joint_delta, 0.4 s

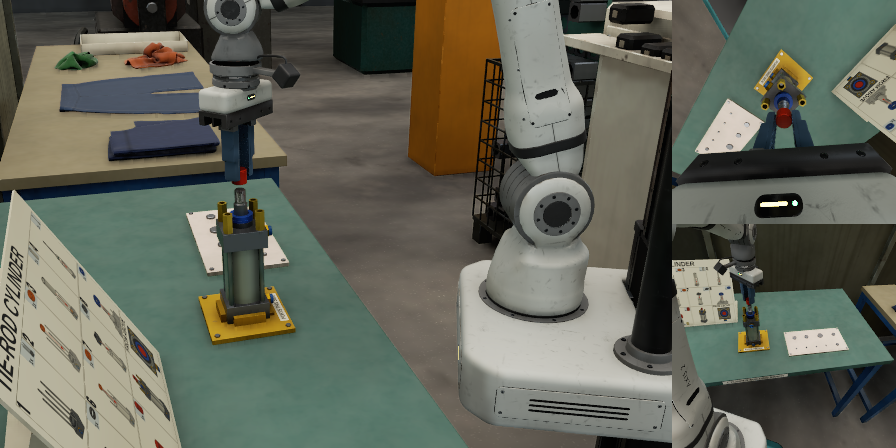R joints -9 8 107 1 65 29, 500 75 239, 0 1 -100, 35 94 1, 21. Torso joints 474. Base. Camera 229 1040 573, 12 -91 -39, -99 -14 1

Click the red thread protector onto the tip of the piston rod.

R500505509500487500490
